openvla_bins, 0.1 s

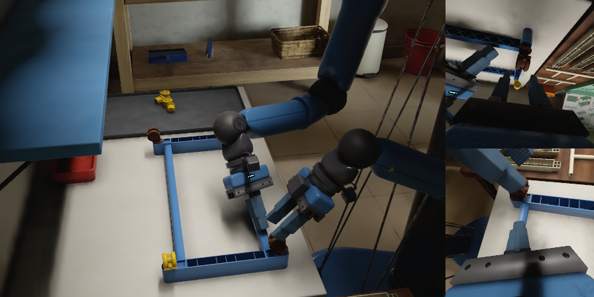R 85 166 1085, 31 95 -5, -88 26 -40, 0. L 110 154 989, -63 69 35, 15 56 -82, 39. Base. Camera 801, 0 -83 -56

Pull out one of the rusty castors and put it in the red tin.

128 128 128 128 128 128 1 128 128 128 128 128 128 141 128 128 128
